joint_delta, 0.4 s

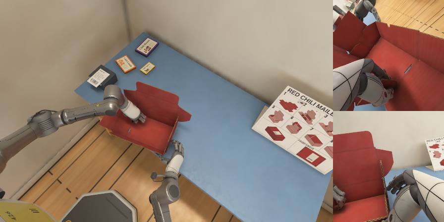R joints 14 40 -47 110 -13 -30 105, 606 -109 872, 33 70 -64, 94 -20 27, 76, tips 11 4 134, 25 96 135, 6 97 135, -11 97 131. L joints 35 31 -35 98 54 -80 -41, 642 157 825, 16 22 -96, -13 97 20, 14, tips 19 -52 130, 26 -68 136, 5 -97 134, -11 -102 131. Torso joints 750. Base. Camera 367 -247 1828, 38 25 -89, 60 -80 3

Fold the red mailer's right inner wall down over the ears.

R523496499487506499492483t500512500i500493500m500496500r500494500 L501497489487495498495486t504484491i499510497m501495501r500500500 B500500500
